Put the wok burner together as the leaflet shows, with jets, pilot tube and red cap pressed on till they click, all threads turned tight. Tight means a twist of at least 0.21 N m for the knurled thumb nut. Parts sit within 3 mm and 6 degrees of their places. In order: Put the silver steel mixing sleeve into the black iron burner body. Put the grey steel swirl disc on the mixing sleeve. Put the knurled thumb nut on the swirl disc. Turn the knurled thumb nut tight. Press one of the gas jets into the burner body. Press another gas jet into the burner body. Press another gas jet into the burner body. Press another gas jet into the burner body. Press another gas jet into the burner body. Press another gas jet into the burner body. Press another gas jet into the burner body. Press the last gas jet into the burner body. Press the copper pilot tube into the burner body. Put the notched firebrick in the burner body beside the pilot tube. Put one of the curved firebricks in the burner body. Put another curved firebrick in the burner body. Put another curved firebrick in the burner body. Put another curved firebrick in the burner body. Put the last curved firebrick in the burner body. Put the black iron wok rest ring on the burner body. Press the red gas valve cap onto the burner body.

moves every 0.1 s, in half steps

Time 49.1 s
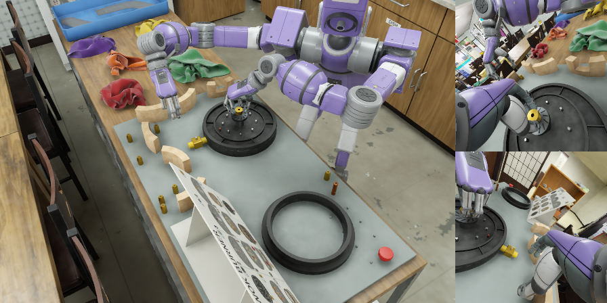C546 R445705499500600500534500406068t515505624i524588626m506588625r490540566e469683579 L501713504498600502600502490020t515472624i524437626m507437625r490457556e586673454

L500494500
L500490500e500482502
L500490500e502474502
L500492498t502486496m500505498e502478502
Le500488502
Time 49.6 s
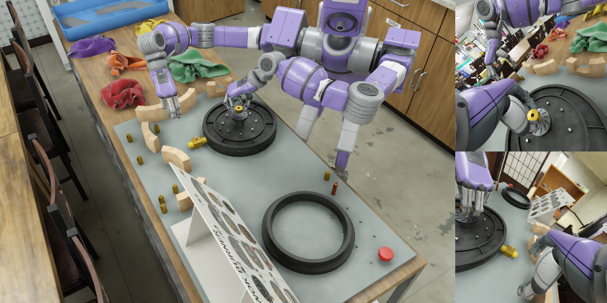C546 R445705499500600500534500406068t515505624i524588626m506588625r490540566e469683579 L501711504498600502600502490020t515472624i524437626m507437625r490457556e587669455

hold
Li498510497
hold
hold
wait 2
L500502502500500498500
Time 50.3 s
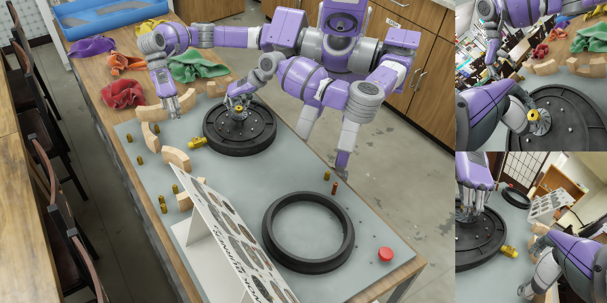C546 R445705499500600500534500406068t515505624i524588626m506588625r490540566e469683579 L501711503498600502600502490020t515472624i523437626m507437625r490457556e587669455

L500504502498500496500e496484506
L500506502496500496500e496476508
L500508500e498480506
L500508500e500492502
L500510498e500500500
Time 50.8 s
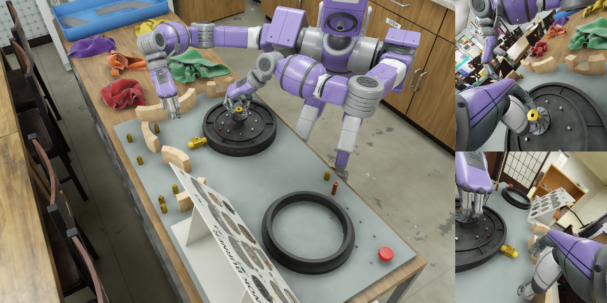C546 R445705499500600500534500406068t515505624i524588626m506588625r490540566e469683579 L501713504501600500600499490020t515472624i523437626m507437625r490457556e586665456

L500508500t502485496e502502498
L500508500t502483495i499511496m499506497e502502498
L500508500
Lt502482495
L500500500t502483495m500505498
hold
